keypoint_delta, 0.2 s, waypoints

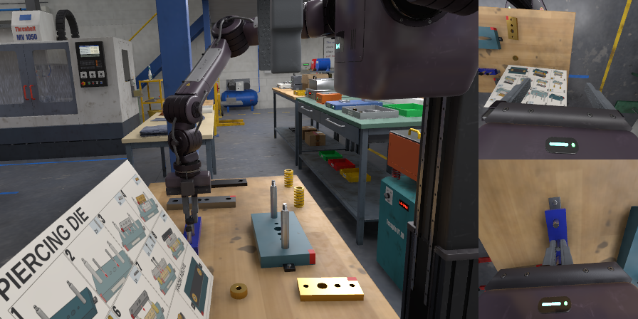R -141 382 888, 0 100 0, 100 0 5, 8. L 32 -5 328, 0 100 1, 2 1 -100, 110. Base. Camera 431, -1 25 97, 100 4 0

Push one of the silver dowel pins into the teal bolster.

R502484499509499501492499500 L500500500 B500500500
